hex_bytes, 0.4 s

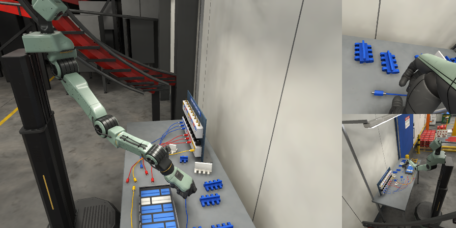R 61 810 842, -1 97 26, 91 11 -40, 14, tips 22 33 129, 23 80 130, 8 53 90, -13 49 80. Base. Camera 885, 0 43 90, 100 -1 0

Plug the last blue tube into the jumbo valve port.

80484780379D8B5893E0A800800800800800800800800800800800800800800800
